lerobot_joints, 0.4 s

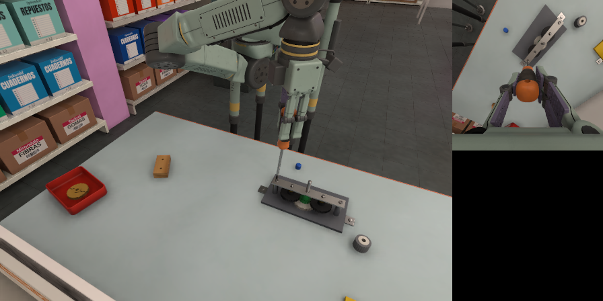R joints 15 112 -63 100 -62 111 -41, 549 278 213, 0 0 -100, 68 73 0, 30. Torso joints 598. Base. Camera 1002 440 520, -64 -45 -63, -57 82 0
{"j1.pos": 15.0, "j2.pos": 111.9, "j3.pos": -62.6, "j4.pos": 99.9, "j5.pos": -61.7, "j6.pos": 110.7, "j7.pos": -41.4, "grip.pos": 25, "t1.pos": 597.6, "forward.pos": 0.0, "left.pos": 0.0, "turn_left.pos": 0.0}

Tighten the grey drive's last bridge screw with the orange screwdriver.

{"j1.pos": 14.8, "j2.pos": 111.0, "j3.pos": -62.1, "j4.pos": 100.0, "j5.pos": -62.2, "j6.pos": 111.6, "j7.pos": -96.9, "grip.pos": 0, "t1.pos": 598.9, "forward.pos": -0.1, "left.pos": 0.0, "turn_left.pos": 0.0}
